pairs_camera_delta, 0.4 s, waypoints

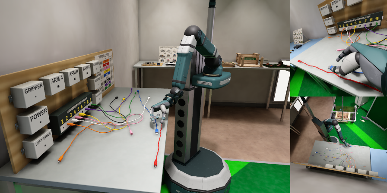R 67 129 1034, -3 79 -62, -100 -1 4, 13, tips 15 27 125, 15 66 125, 7 44 74. Base. Camera 491, -1 -95 -31

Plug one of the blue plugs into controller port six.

position x=+3 y=+10 z=+10 rotation rx=+0.0 ry=+0.0 rz=-0.1 grip=+1 thumb thumb_x=+1 thumb_y=+0 thumb_z=+0 index index_x=+0 index_y=+0 index_z=+0 middle middle_x=+0 middle_y=+0 middle_z=+0
